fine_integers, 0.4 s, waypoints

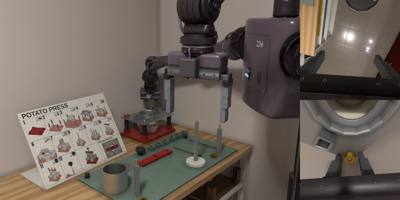R 367 -800 120, -6 -44 -90, 99 -13 0, 36. L 379 277 422, 0 0 -100, -78 62 0, 110. Base. Camera 530 888 615, -9 -96 -26, -100 10 -1
36740,-79978,12006,21061,18461,-4937,3585,37873,27733,42244,-13644,28290,10,11000,0,0,0

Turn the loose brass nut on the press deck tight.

36246,-80153,12142,13855,23523,-3184,4174,37628,27718,42318,-13644,28288,-15,11000,1,4,5
